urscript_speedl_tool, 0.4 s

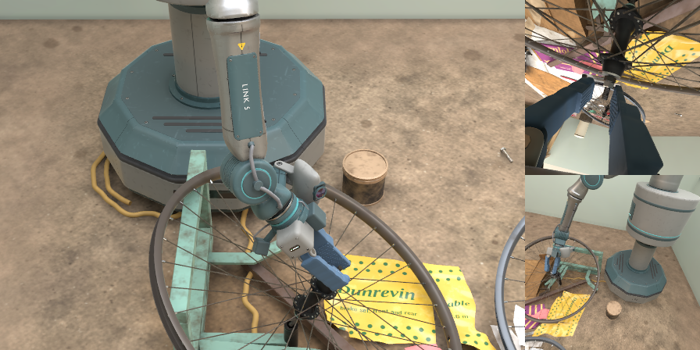R 115 1047 903, 61 79 -8, 5 6 100, 30. Camera 1285, -1 68 74, 100 2 0

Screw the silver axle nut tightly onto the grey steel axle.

speedl(in_tool([-0.001, -0.009, 0.005, -0.05, -0.01, -0.02]), a=5)
rq_move(193)
